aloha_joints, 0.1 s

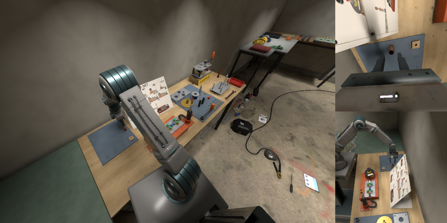R joints -15 42 -3 95 3 43 95, 593 123 110, 0 0 -100, -100 -10 0, 35. Torso joints 594. Base. Camera -10 107 765, 57 -36 -73, -54 -84 0
[-0.264, 0.728, -0.054, 1.662, 0.055, 0.753, 1.657, 0.32, 0.594, 0.000, 0.000, 0.000]

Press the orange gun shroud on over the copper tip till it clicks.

[-0.265, 0.764, -0.053, 1.667, 0.059, 0.714, 1.655, 0.32, 0.594, 0.000, 0.000, 0.000]
